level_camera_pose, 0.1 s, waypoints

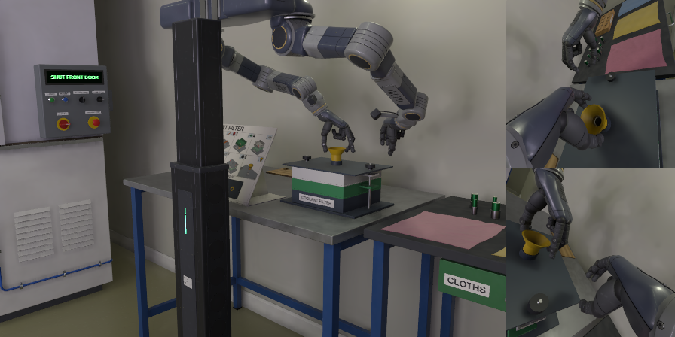R 445 199 1533, 0 91 42, -2 -42 91, 45, tips 14 16 124, 24 77 125, 6 76 125, -10 40 66, -22 39 60. L 285 211 1596, -1 100 -1, -99 -1 12, 67, tips 15 -11 125, 24 -103 125, 6 -82 125, -10 -40 66, -22 -39 59. Base. Camera 1270, 0 17 99, 100 1 0
R611550633500591542498458591045t500500500i500500500m500500500r500500500l500500500 L571553649499600499401499512067t500500500i500500500m500500500r500500500l500500500 B500500500

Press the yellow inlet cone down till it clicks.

R611550633500591542499458591045t500499500r500501499 L571553649499600500401499512045t501483497i499510503m500509498r500500497l501500497
